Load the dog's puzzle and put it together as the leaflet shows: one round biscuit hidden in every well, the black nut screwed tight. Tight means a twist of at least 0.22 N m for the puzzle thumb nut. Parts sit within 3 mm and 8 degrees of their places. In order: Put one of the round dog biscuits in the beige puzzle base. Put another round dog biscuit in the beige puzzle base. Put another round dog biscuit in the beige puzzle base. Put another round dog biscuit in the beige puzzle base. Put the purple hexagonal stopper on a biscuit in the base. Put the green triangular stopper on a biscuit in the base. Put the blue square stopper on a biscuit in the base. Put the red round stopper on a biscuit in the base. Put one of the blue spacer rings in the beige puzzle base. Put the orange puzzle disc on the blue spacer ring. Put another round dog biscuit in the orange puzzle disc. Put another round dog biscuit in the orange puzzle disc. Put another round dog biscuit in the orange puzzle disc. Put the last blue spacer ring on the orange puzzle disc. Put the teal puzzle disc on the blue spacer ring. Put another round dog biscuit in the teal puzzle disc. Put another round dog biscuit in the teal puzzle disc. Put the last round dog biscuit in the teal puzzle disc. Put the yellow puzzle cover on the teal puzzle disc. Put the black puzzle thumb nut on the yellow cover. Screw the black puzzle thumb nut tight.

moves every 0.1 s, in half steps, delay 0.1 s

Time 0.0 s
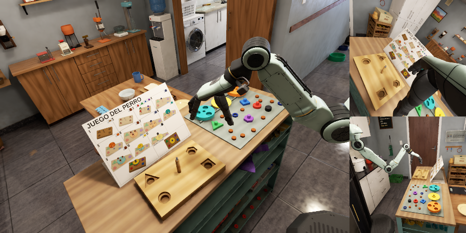C537 R518613385500600500410500543115t519487648i527625649m505626650r484626645e610613363

hold
R500494500
R500480500e500482500
R500464500e500464500
R500454500e498456500
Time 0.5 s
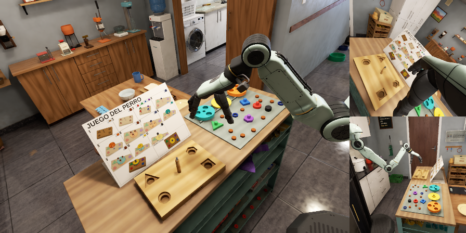C537 R518611385500600500410500543115t519487648i527625649m505626650r484626645e610611363

R502454500e498458500
R500460500e500460500
R500474500e506466499
hold
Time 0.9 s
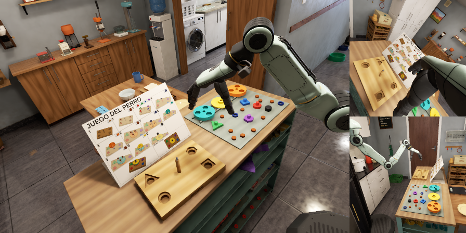C537 R518600385500600500410500543115t519487648i527625649m505626650r484626645e609601363

hold
hold
hold
hold
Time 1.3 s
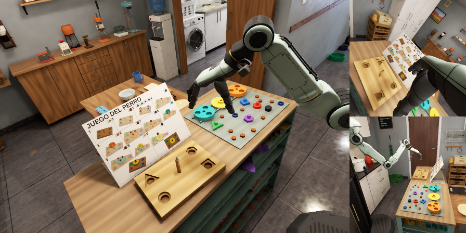C537 R519600385500600500410500543115t519487648i527625649m505626650r484626645e610600363

B502500500
B511500500
R498500502 B524500500
B537500500
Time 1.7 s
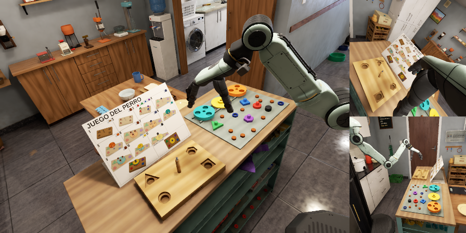C537 R518599386500600500410500543115t519487648i527625649m505626650r484626645e609600363

B545500500
B549500500
B548500500
B543500500
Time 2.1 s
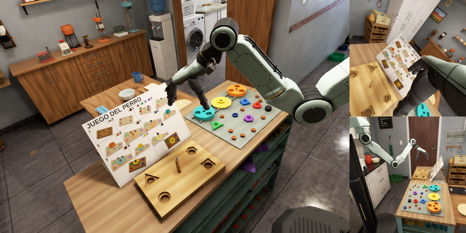C537 R500600394500600500410500543115t519487648i527625649m505626650r484626645e592600372

B533500500
B520500500
hold
hold
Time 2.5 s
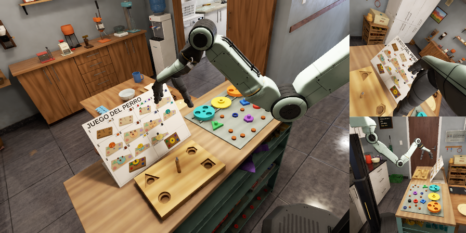C537 R486600401501600500410501543115t519487648i527625649m505626650r484626645e579599378

hold
hold
hold
hold
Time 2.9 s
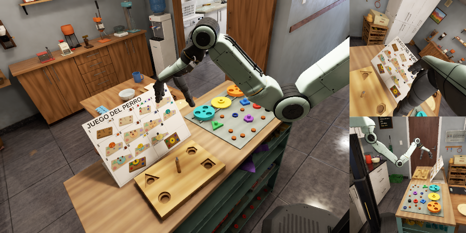C537 R487599400500600500410500543115t519487648i527625649m505626650r484626645e579599378

hold
hold
hold
Ri499500500m500496500
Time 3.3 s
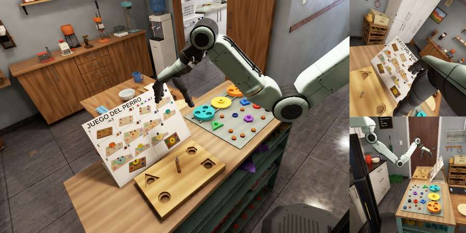C537 R487600401500600500410500543115t519487648i527625649m505626650r484626645e579599378

Ri497500500m500472496r500482501
Ri494500500m501440475r500449490
Ri494500499m502441453r502428457
Rm502464451r503447439
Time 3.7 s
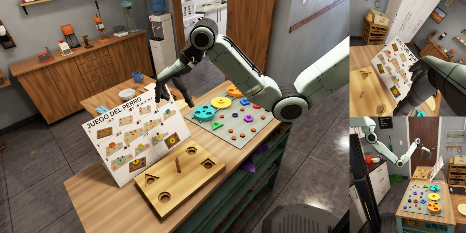C537 R487600401500600500410500543094t519487648i523624649m506576634r484585640e579599378

Rm502487472r502480450
Rm501497490r501498477
Rm500498494
Rt500501500i499500500
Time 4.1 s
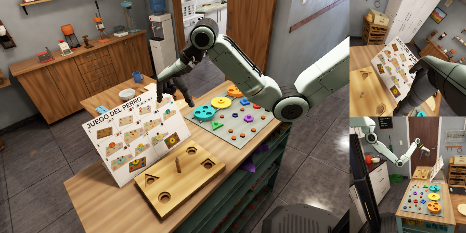C537 R487600401500600500410500543081t519487647i520620650m508553594r486548581e579599378

R507504505t500504501i499497500
R516510512t500507501i500494500
R529520524498502500500t500509501i500491500
R541528533498504500500t500510500i500491499
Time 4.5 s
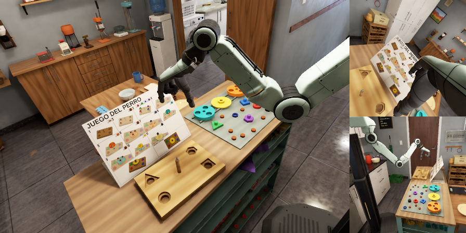C537 R489601402500600500410500544071t520493649i520614650m507552590r487548580e580601378

R552536542498504500500t500510500i500491500
R559542551498504500500t500510500i500491497
R565546554498504502500t500510499i500490491
R565546554498506502500t500510494i501490486
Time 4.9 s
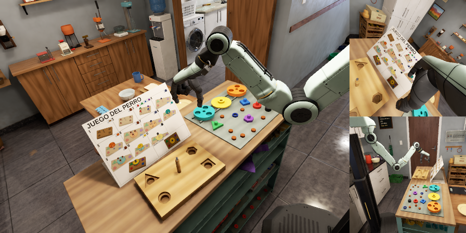C537 R501610412499600498411500546051t520506649i520600648m507552590r487548580e590607381

R565546554498506500500t501511486i502491484
R565546554498504500500t502510483i502491490
R565548554498504500500t502508487i502491496
R565548554498506500500t501508493i501497499
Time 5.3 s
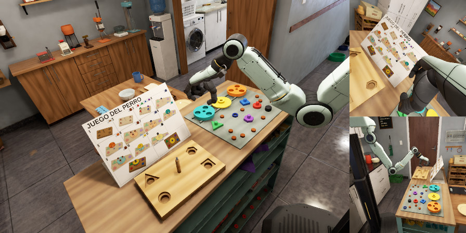C537 R515620424498600497413500549030t522521633i522587631m507552590r487548580e605614383

R565546554498506500500t500509498i500497500
R565546554498504500500t499500501i500497499m500500499r500500499
R565546554498504500500t499495501i500499500
R563546554498506500500t500497499i500499500
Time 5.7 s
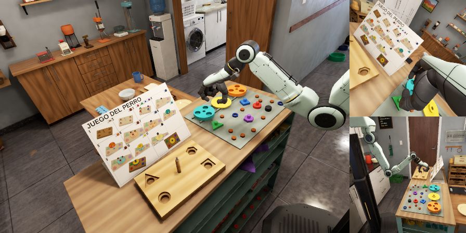C537 R530630436497600495415500553021t522527630i523582630m507552589r487548580e617618382

R563546554498506500500t501504498
R565546554498506500500t501506499i500499500
R565546552500506502500t500505500
R565546552500504502500t500502499i500496499
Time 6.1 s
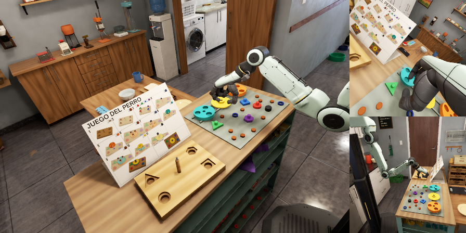C537 R544640448495600493417500556019t522529629i523582630m507552589r487548579e626620381

R565546554498504500500t500499500i500499500
R565546554498506500500t500499500
R565548554500506500500t500501501
R565546554500506500500i500501500
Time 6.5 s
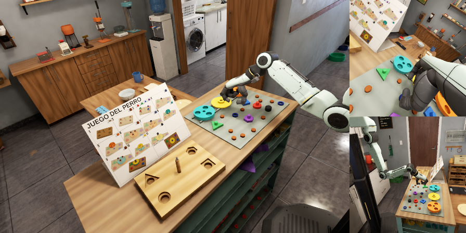C537 R559651459494599492419500559018t522530628i523581630m507552589r487548579e631621380

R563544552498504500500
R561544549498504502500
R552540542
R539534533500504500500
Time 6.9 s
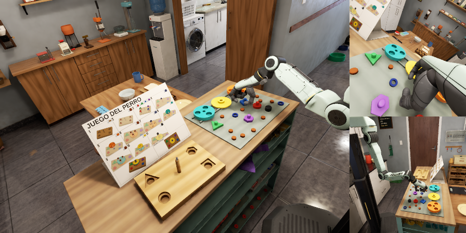C537 R572660470492599490421500562017t522531629i523581630m507552589r487548579e634621382

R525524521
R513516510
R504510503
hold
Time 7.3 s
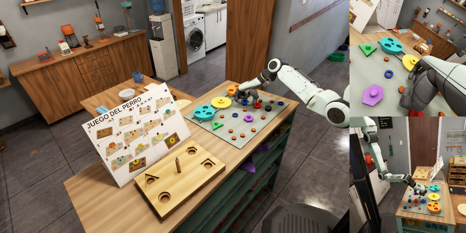C537 R577665474492599490422500563017t522531629i523581630m507552589r487548579e635620384

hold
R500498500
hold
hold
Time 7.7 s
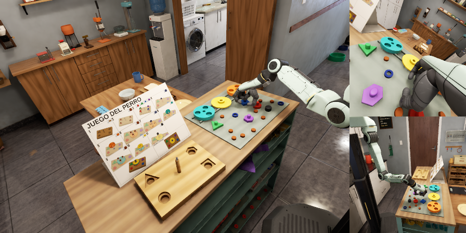C537 R577666474492599490422500563017t522531629i523581630m507552589r487548579e635620384

hold
R508498497500496500500
R515498494500490500500
R525496489500484500500
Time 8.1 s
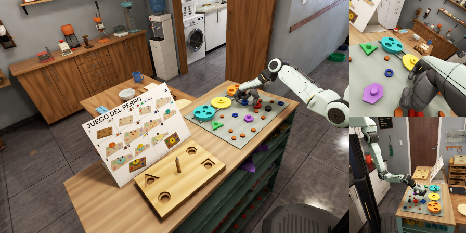C537 R578665474492599490421500562017t522531629i523581630m507552589r487548579e635620384

R534496486500480500500
R546494482500474500500
R550496480500470500500
R542498481498472498500
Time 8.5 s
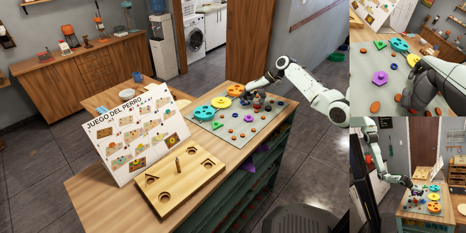C537 R587664470494599490411499546017t522531629i523581630m507552589r487548579e637620384

R532502486498478498500
R521506491498486500500
R513508494498492500500
hold
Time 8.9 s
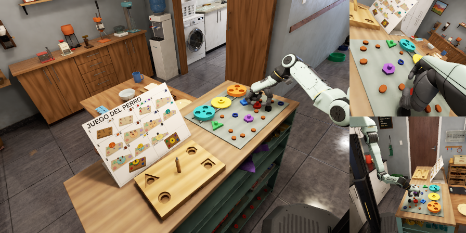C537 R593665468495599489406499534017t522531629i523581630m507552589r487548579e639620384

hold
hold
R490510497t500503499i500497500
R483520496t500502499i500498499m500500499r500500499
R488530498t500501500i500499500m500500501r500500501
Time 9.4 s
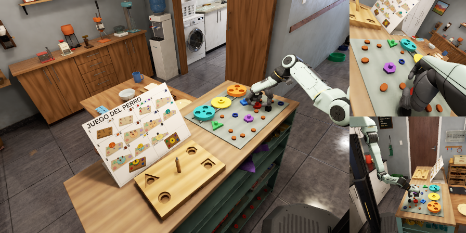C537 R593666467496599488405500532016t522532629i523581630m507552589r487548579e639620385

R496534499t500503500i500497500r500500501
R500526500i500496501
R502516500t500504500i501495500
R502508500i501495500m500501500
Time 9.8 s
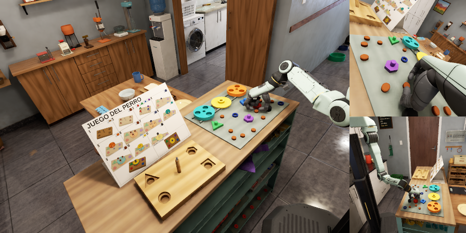C537 R591673467496599488405500532011t522535628i523578630m508552590r487548580e638620384

Rt500502500i501495500
Rt500502500i500495500
Rt500498500i500499500
Rt500500499i500499499m500500497r500501497
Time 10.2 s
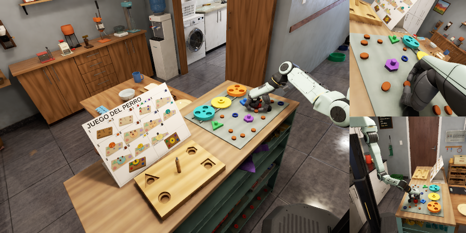C537 R591673467496599488405500532006t522537629i524572631m508553590r487548580e638620384

Rm500500496r500500496
Rt500503499i500498499m500500496
Rm500500496r500500497
hold
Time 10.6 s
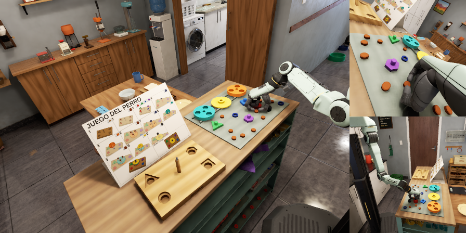C537 R592673467496599488405500533007t522537628i524572630m508553585r487548576e638620384

Rr500501498
R498498500
R498484498m500500499
R494466497
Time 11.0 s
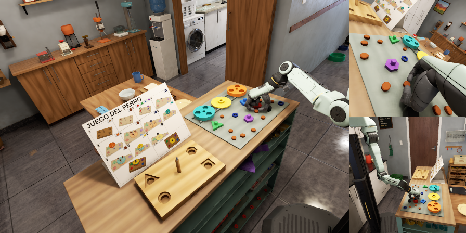C537 R591673467496599488405500533006t522537628i524572630m508553583r487549574e638620384

R480450486
R460442471
R431448450500498500500
R407460435500496500500
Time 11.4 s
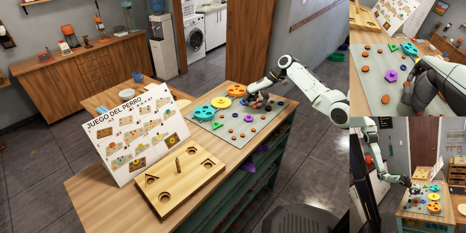C537 R587663464496599489405500533006t522537628i524572630m508553582r487549574e638621382

R396476427
R394488425498498500500
R394496425498496502500
R394498425
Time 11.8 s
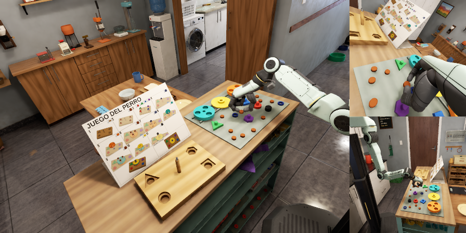C537 R562657447497599488405501530006t522537628i524572630m508553582r487549574e635621377

R394500425500498502500
R394502425500498502500
R392502425500498502500
R392500425500496502500
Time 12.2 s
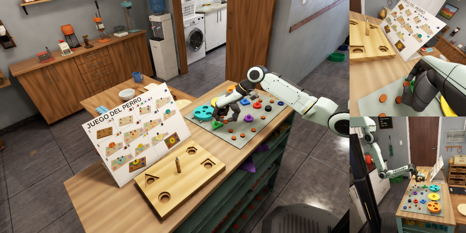C537 R539657430498599489404501528006t522537628i524572630m508553582r487549574e631621375

R392500427
R394502427498498502500
R396502427498498502500
R400504430501498504500
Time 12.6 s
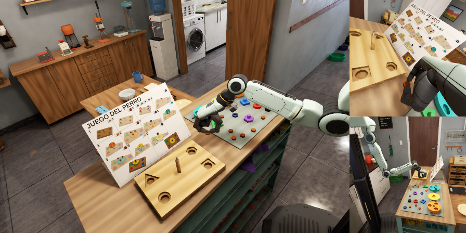C537 R515658414498599488404502526006t522537628i524572630m508553582r487549574e622620376

R416510442501498504500
R438516458
R462518475
R483518490
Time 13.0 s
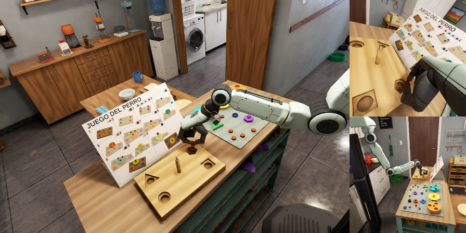C537 R499660402498599488403501525006t522537628i524572630m508553582r487549574e611617376

R494512499
R498504500
R500500500
hold
R500502500
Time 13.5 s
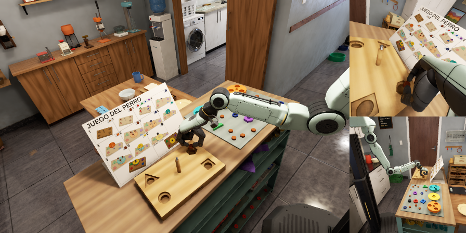C537 R497662402497599488403500525006t522537628i524572630m508553582r487549574e610617376

R500508498
R501516496
R502524498
R500528500
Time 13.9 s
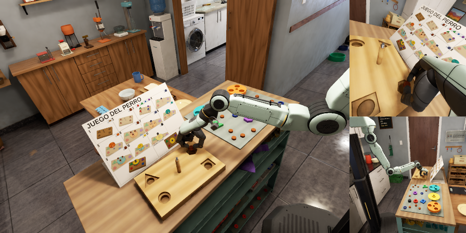C537 R498665401497599488403500525006t522537628i524572630m508553582r487549574e610617376

R500522500
R500514500
hold
R500500500500498500500
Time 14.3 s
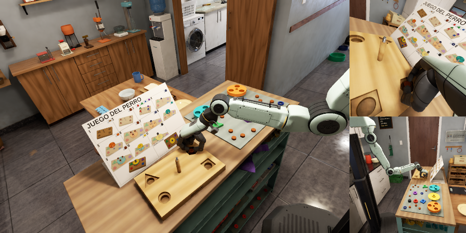C537 R498669401497599488403500525006t522537628i524572630m508553582r487549574e611617375

Rt500501500i500499500
Rt500499500i500501500
hold
Rt500498500i500502500
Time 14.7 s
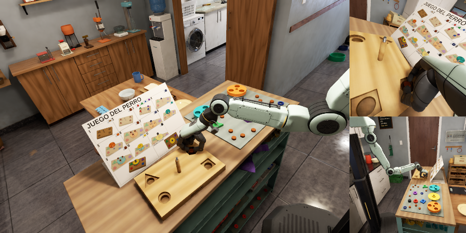C537 R498669401497599488403500524007t522537628i524572631m508553582r487549574e610617376

Rt500496500i499506500m500500503r500499503
Ri499506500m500499504r500499504
Rt500498500m500500505r500499504
Rm500500504r500500503
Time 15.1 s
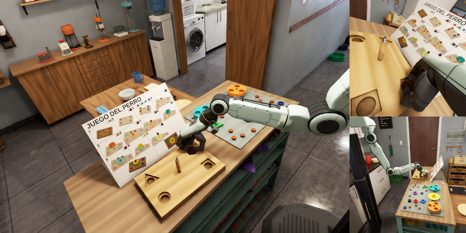C537 R498669401497599488403500524013t522533628i523578630m508552585r487548576e610617376

Ri500501500
hold
hold
R500492500t500498500i499502500
R500482500m500500501
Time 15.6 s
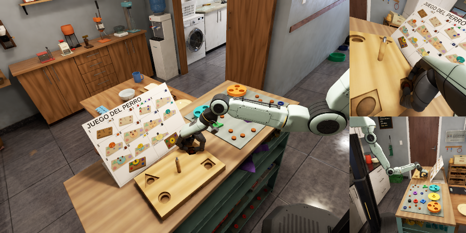C537 R498669401497599488403500524014t522533628i523580630m508552589r487548579e610617376

R500474500i500501500
R500470500
R500474500
R500482500
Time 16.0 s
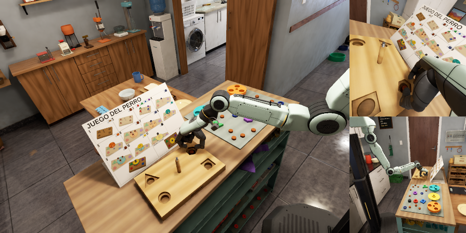C537 R498664401497599488403500525017t522531628i523581631m508552589r487548579e610617376

R500492500
hold
hold
R504494499499500496500t500497501i499504500
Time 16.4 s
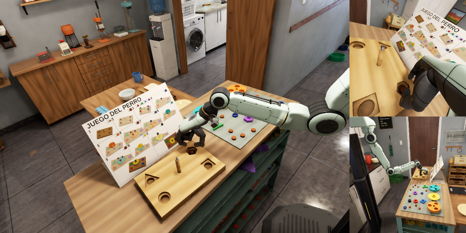C537 R498661401497599488403500524017t522531628i523581631m508552590r487548579e610617376

R508488499501500492500t500493501i499507500
R512486498502500486500t499490504i498510503
R518490498503500479500t497490509i498509508
R522490497503498475500t497490514i498507512
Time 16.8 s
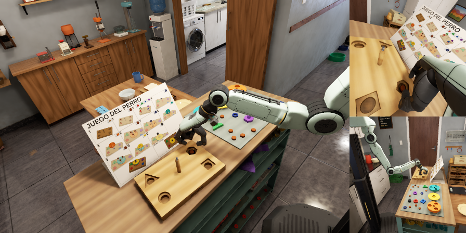C537 R500659401503599489403506525027t522524630i522589632m508552590r487548579e608616376

R522492497503498473500t499491514i499508514
R522494497503498475500
R520494497503498477500t501497504i500503504
R516498498502498482500t500497501
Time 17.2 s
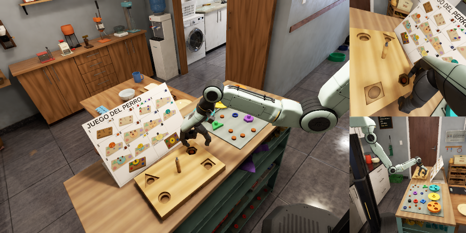C537 R505658400521597491405522524046t519512647i520600648m508552590r487548579e603614377

R510500499500500488500t499500500
R504506499t500501500
R500516500t500501500
R500524500
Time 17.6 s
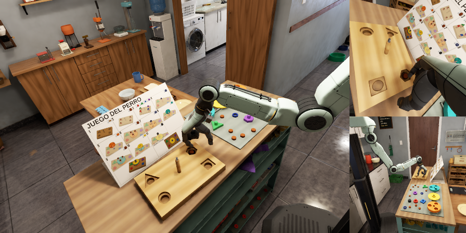C537 R508657400530595492408531524047t519511648i520601649m508552590r487548579e600613377

R500528500
R500522500
R502514500
R500506500
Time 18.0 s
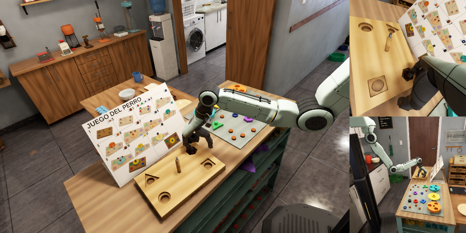C537 R508663400530595492408531524046t519511648i520601649m508552590r487548579e601613377

hold
R500504498
R499504496
R499504494
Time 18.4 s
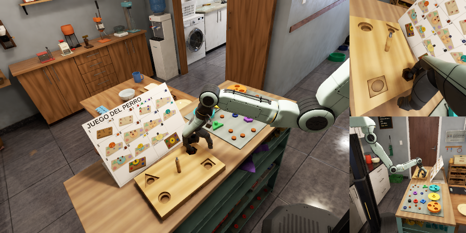C537 R508663400529595492408530524046t519511648i520600649m508552590r487548579e601613377

R499504492i500502500
hold
Ri500503500
R500498500
